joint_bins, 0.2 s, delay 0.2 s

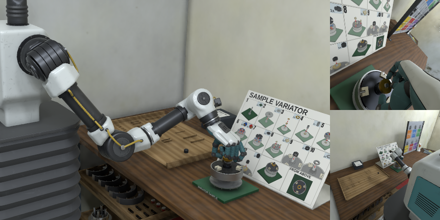R joints 28 16 84 -19 -94 58, 520 -438 100, 1 -2 -100, 38 -93 3, 24, tips 16 20 107, 16 74 108, 6 43 74, -10 41 64, -21 39 59. Torso joints 398. Base. Camera -520 -1460 761, 57 76 -32, 81 -59 4

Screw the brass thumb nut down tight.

117 156 138 194 152 69 63 128 128 128 128 128 128 128 128 128 128 128 128 128 128 128 128 128 128 128
